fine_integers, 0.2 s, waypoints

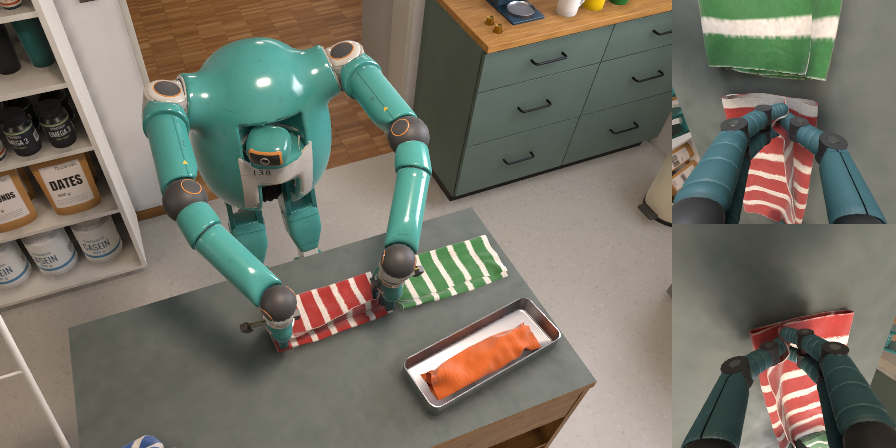R 547 -127 892, -28 1 -96, -96 2 28, 0, tips 0 -3 146, 12 4 146, -12 4 147. L 538 134 894, -27 1 -96, 96 -1 -27, 0, tips 0 3 146, 12 -4 147, -12 -4 147. Base. Camera 1264 -240 2101, -62 22 -76, 34 94 -1
54683,-12669,89182,20477,-20944,-3116,0,0,-293,14591,1152,403,14634,-1152,395,14680,53770,13364,89411,-20851,-20549,2842,0,0,327,14594,1152,-380,14706,-1151,-443,14666,0,0,0

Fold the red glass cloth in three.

55188,-12627,89080,20489,-20975,-2999,0,0,-1193,14491,1151,1203,14634,-1152,1195,14580,54280,13417,89308,-20986,-20512,2678,0,0,1227,14494,1151,-1180,14606,-1151,-1243,14566,2,-3,0
